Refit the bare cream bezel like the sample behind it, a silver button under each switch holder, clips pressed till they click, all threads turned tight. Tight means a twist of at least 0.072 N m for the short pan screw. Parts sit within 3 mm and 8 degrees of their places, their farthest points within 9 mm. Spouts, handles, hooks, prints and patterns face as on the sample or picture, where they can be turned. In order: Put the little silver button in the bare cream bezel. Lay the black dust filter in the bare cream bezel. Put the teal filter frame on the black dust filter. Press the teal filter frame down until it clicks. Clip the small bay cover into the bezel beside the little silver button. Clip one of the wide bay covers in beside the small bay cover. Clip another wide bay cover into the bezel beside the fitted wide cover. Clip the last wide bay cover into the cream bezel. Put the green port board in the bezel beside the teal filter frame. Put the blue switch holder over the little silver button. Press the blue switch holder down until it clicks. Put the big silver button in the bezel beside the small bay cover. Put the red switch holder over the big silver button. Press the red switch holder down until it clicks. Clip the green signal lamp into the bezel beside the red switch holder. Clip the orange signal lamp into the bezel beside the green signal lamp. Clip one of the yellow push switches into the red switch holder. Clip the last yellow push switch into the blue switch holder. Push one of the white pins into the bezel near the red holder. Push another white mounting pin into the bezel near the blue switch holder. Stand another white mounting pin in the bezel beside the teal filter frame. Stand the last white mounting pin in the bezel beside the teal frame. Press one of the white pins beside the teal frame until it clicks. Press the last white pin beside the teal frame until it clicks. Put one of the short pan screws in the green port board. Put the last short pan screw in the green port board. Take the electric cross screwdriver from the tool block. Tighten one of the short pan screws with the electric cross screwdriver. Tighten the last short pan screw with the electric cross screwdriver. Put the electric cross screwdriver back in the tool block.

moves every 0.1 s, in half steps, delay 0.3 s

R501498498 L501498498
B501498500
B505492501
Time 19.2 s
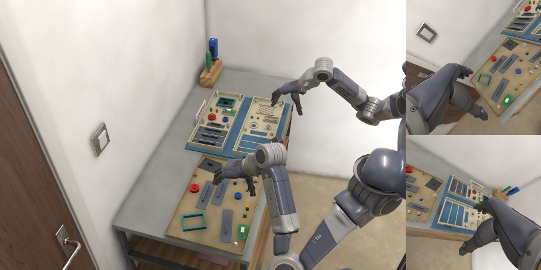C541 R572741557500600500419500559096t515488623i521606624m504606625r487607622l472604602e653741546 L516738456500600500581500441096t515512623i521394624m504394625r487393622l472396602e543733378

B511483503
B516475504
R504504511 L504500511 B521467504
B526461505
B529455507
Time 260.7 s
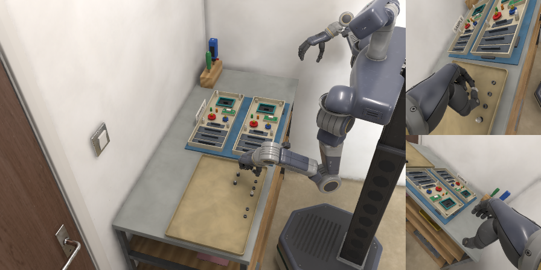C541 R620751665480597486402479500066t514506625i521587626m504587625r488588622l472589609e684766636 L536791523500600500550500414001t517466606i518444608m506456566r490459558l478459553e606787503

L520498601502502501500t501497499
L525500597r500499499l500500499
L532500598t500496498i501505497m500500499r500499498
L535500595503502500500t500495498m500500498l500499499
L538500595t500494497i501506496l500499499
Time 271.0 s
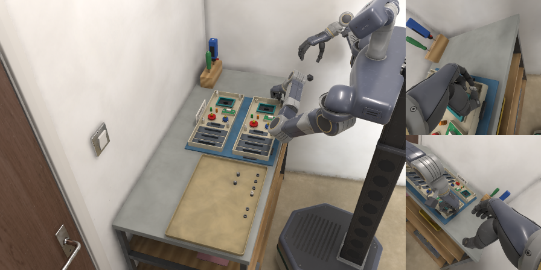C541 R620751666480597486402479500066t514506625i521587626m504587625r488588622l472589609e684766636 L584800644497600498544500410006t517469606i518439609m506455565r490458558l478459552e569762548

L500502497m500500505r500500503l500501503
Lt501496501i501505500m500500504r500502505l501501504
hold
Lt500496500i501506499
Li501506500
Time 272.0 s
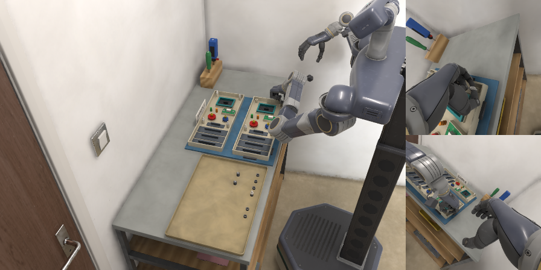C541 R620751666480597486402479500066t514506625i521587626m504587625r488588622l472589609e684766636 L584800644497600499544500410002t517467607i519443608m506457574r490460566l479461559e569762548

Lm500500497r500500497l501499498
Lt501494498m500500497r500500497l501499498
Lt501493497i501506497m500500497r500500497l500500498
Lm500500497l500500498
Li501507497m500500497r500499497l500500498
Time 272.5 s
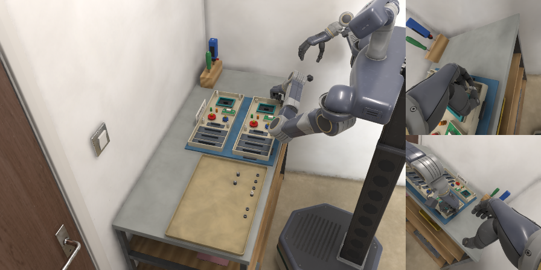C541 R620751666480597486402479500066t514506625i521587626m504587625r488588622l472589609e684766636 L584800644497600499544500410000t518465606i519443608m507456569r490460561l479460555e569762548

hold
L501498498m500499498l500499498e495494503
hold
Lm500499498r500499499
hold
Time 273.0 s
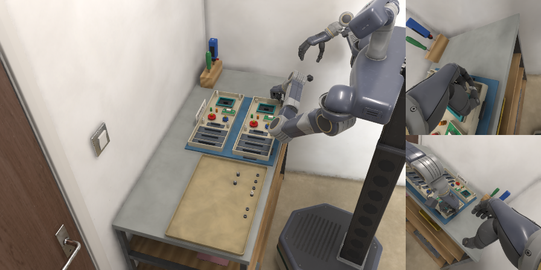C541 R620751666480597486402479500066t514506625i521587626m504587625r488588622l472589609e684766636 L584800644497600499544500410000t518465606i519444608m507456565r490459557l479460552e569762548

hold
L503496497508500506500r499498499l500499500
L503494497512500513500
L503494497514500514500
L503494497514500514500
L503498497509500511500
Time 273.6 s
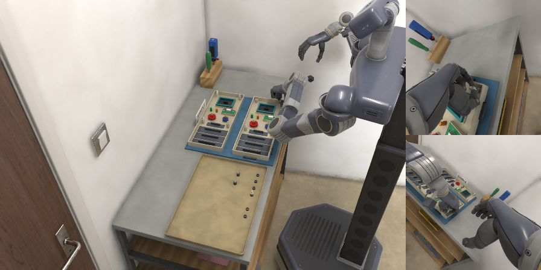C541 R620751666480597486402479500066t514506625i521587626m504587625r488588622l472589609e684766636 L584800645493600502543505410001t518465606i519444608m507455562r490457556l478458551e568762548

hold
hold
L500498497
hold
L500498497
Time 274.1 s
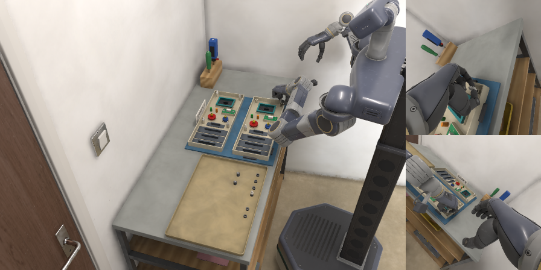C541 R620751666480597486402479500066t514506625i521587626m504587625r488588622l472589609e684766636 L584799645485598510543516411001t518465606i519444608m507455562r489457556l478458551e569764545

L500500497
L500502497
L500506497
L500506497
L500506497
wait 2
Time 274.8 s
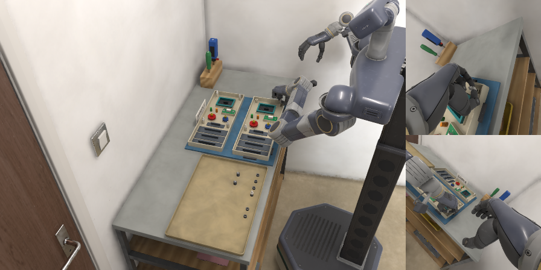C541 R620751666480597486402479500066t514506625i521587626m504587625r488588622l472589609e684766636 L584800645485598510543515411001t518465606i519444608m507455562r489457556l478458551e569764545

hold
Lt502486493i503513492m500500502r500501501l501501501
Lt503477486i505521484r500501502
Lt505472480i507526478r500500501
Lt504473480i507526477m500500499
Lt504473481i507527477r500499499l500500499
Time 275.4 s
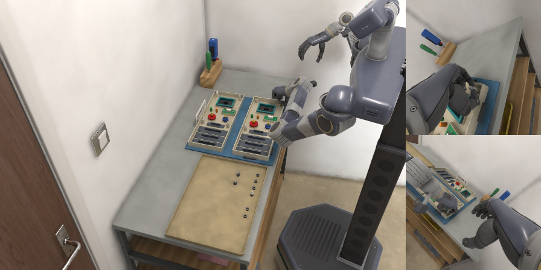C541 R620751666480597486402479500066t514506625i521587626m504587625r488588622l472589609e684766636 L584801645485598510543515411000t518465606i519444608m507455563r490457556l478458551e569765545

hold
hold
L503502497
L503506497
L504510495
L504512493
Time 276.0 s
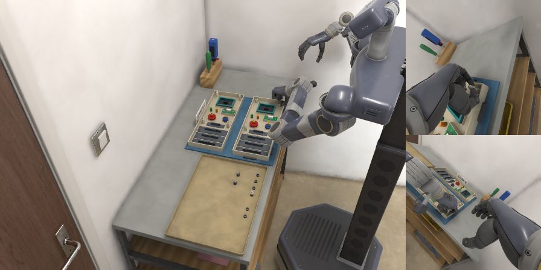C541 R620751666480597486402479500066t514506625i521587626m504587625r488588622l472589609e684766636 L584801645485598510543515411000t518462605i518443608m507455563r490457556l478459551e569765545

L504512493
L501514493t504476483i507528476r500500499l500499500
L501512493
hold
Lt506477485i507527478
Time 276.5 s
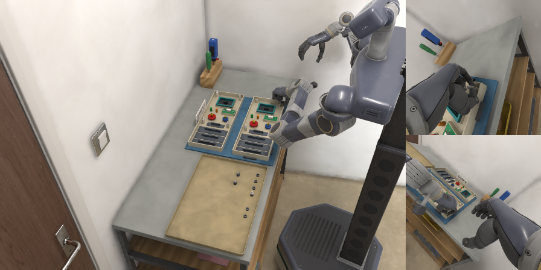C541 R620751666479597486402479500066t514506625i521587626m504587625r488588622l472589609e684766636 L585802644485598510542516411000t517461604i519443607m507455563r490457556l478459551e569765544

hold
L498512493
L499516492
L499522492
L501528490
L501532490t506476483i507527479
hold
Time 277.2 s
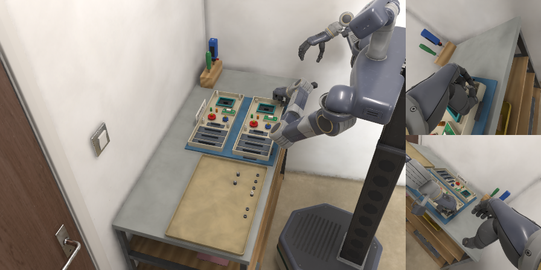C541 R620751665479597486402479500066t514506625i521587626m504587625r488588622l472589609e684766636 L585802644485598511542516411000t516460603i519443607m507455563r490457556l478458551e569765544

hold
L495530490
Lt509477484i505522483
hold
L491534489
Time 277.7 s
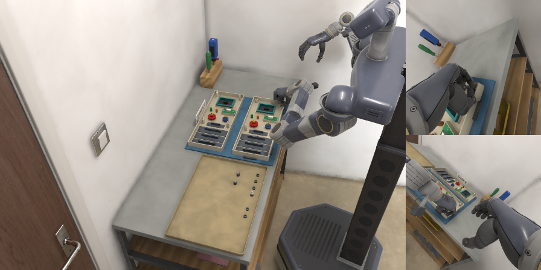C541 R620751665479597486402479500066t514506625i521587626m504587625r488588622l472589609e684766636 L586803644485598511542516411000t512458602i520449605m507454562r490457556l478458551e570766544

L489536488t510475482i506523481
L488540487
L488544487
Lt510475482
hold
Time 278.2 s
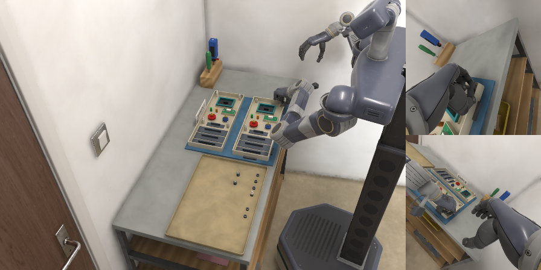C541 R621751665479597486402479500066t514506625i521587626m504587625r488588622l472589609e684766636 L586802644485598511541517411000t512458603i520450605m507454563r490457556l478458551e570766544

hold
L489536488i506523480
L492528491t511474481
L495518493i506523479
L497512495
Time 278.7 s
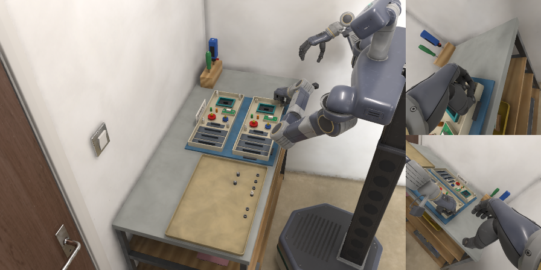C541 R621751665479597486402479500066t514506625i521587626m504587625r488588622l472589609e684766636 L586802644485598511541517411000t512458603i520451605m507454563r490457556l478458551e570766544

L500506494t511473481i506522479
L501502496
L503500497t512474479i506522477
L510496498t511478482i505519480
L513488498i504517484
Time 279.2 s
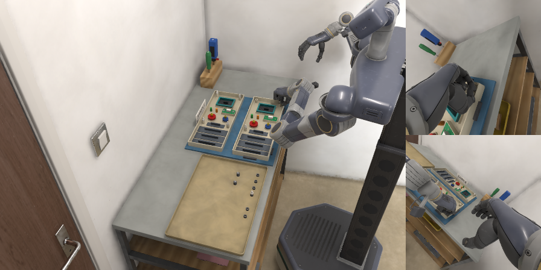C541 R620751665480597486402479500066t514506625i521587626m504587625r488588622l472589609e684766637 L586802644485598510543516411000t511455604i520454606m507454563r490457556l478458551e570766545

L514484499e496490507
Lt506509505i497487507m500501503r500501503l501501503
Li498487507m500501507r500502506l501502505
Lm500501508r500502507l501502506
R500498497 L500498497m499500506r500501506l501502505
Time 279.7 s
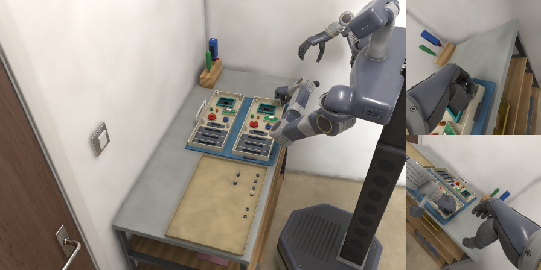C541 R620751665479597486402479500066t514506625i521587626m504587625r488588622l472589609e684766636 L587801645485598510543516411000t511448601i521462601m507455563r490457556l478458551e570765546

Lm499500504r500501504
Lt505506503i500491504m500500503
Lt505507503l500500501
Lt504507503i500491505r500500501
Lt504508503i501491505
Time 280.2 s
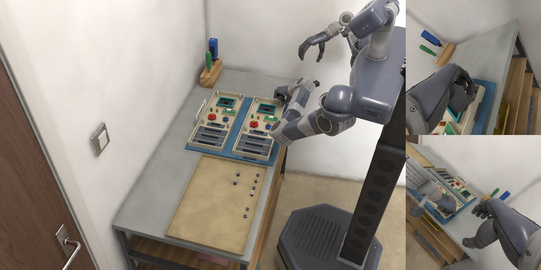C541 R620751666480597486402479500066t514506625i521587626m504587625r488588622l472589609e684766637 L587800645485598510543515411000t511452603i521456603m506457572r490460565l479461558e570764546

Lt503508503
Li501490505
Lt503508503i502490505
Lt502509503
Li502490505
Lt502506502i502494503
Lt503492495i502507495m500500498r500500498l500500499
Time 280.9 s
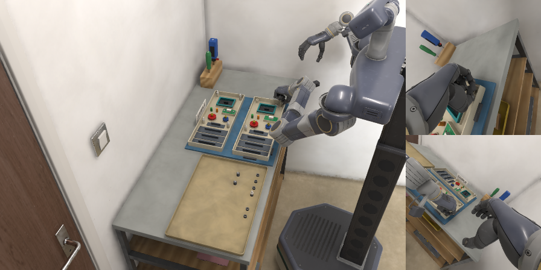C541 R620751666480597486402479500066t514506625i521587626m504587625r488588622l472589609e684766637 L587801645485598510543515411000t512453602i521454604m507457573r490460566l479461559e570764546

L501488498t505480486i503519485m500500497r500500497l501500497
L500468497498500499500t507473478i502523479m500500497r500500497
L491456498494500492500t507479484i503517487m500500497r500500497l501499497
L480458502489500483500t504509506i501489508m500500497r500500497l501499497
L476464501488500480500t503510506m500500497r500499498l500499498
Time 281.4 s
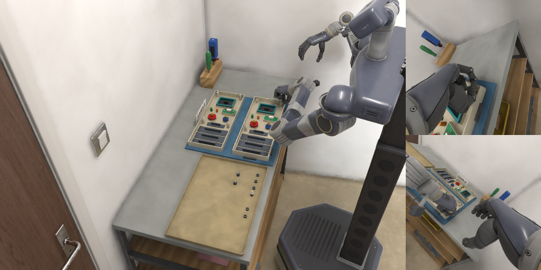C541 R620751666480597486402479500066t514506625i521587626m504587625r488588622l472589609e684766636 L587799645485598510543515411000t512453601i521453603m506456571r490460564l479461557e570764546

L479470500490500484500t503510505m500500501r500499501l500500501
L487480500493500489500i502491504m500500504r500500503l500501503
Lt503498498i503501499m500501500r500499499l500499500
Lt502490494i500510493m500500497r500500497l500499498
Lt504480486i502518487m500500497
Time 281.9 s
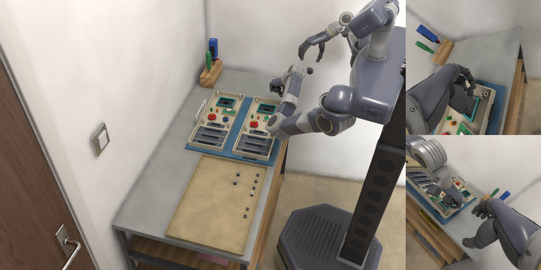C541 R620751666480597486402479500066t514506625i521587626m504587625r488588622l472589609e684766636 L583789645499600501544501410000t513458605i522448607m506456569r490459561l479460555e567759549

Lt505482487i503517487m500500497r500500498l500500498
Lt507484490i506516491
Lt504495503i502499509m500500501
Lt500519519i498471521m500501503r500500502l501500501
Lt500548520i497446517m500500507r500500504l500500503
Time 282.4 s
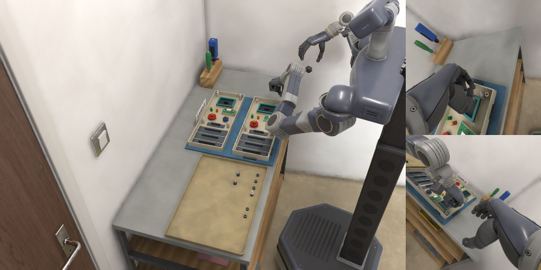C541 R620751666480597486402479500066t514506625i521587626m504587625r488588622l472589609e684766636 L583789645500600500544500410000t511456604i519450606m507456566r490459559l478459553e566758550

Lt501555510i498452506m500500506r500501504l500501503
Lt499538499m500499505
Lt502517497i499490497r500500502l500500502
Lr500500502l500500502
Lt503501500
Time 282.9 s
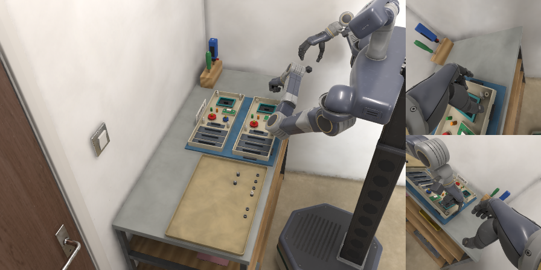C541 R620751666480597486402479500066t514506625i521587626m504587625r488588622l472589609e684766636 L583789645500600500544500410061t512504625i517400626m507457573r490460563l478460556e566758550

Lt501499501i499500500r500500502l501501502
L498502496503498497500t501491502i499509502
L495506493508494491500t500488502i499511502
L491510489513488485500t501486502i500512501
L488514487515484482500t501490501i500511500
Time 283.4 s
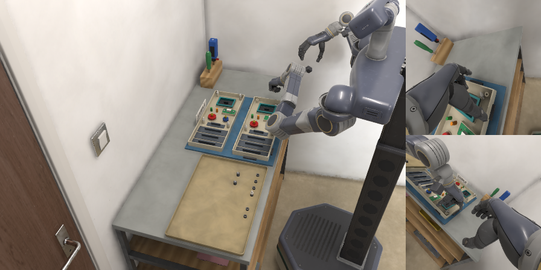C541 R620751666480597486402479500066t514506625i521587626m504587625r488588622l472589609e684766636 L583789645500600500544500410073t514513623i516395624m507456574r490460565l479461559e566758550

L486516488515484482500t501494500i500510499
L492512491513488485500i499510499
L495508493509492489500t500498498i500511500
Lt500492499i500513500
Lt500489500i500505500
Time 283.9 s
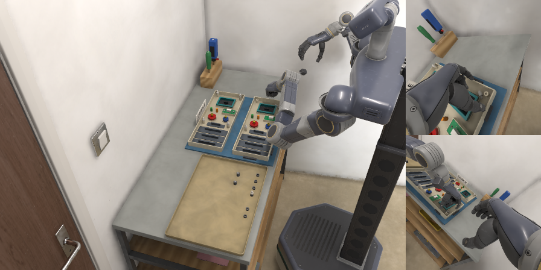C541 R620751665480597486402479500066t514506625i521587626m504587625r488588622l472589609e684766636 L580793643514598513554503416045t515496626i516415625m507456575r490460566l479461559e566765542

Lt500489500i500505500
Lt500489500
Lt500501500i500501500
Lt501486497i502517496m500500498r500500499l500500499
Lt500496500i500501500m499500500r499500500l500500501
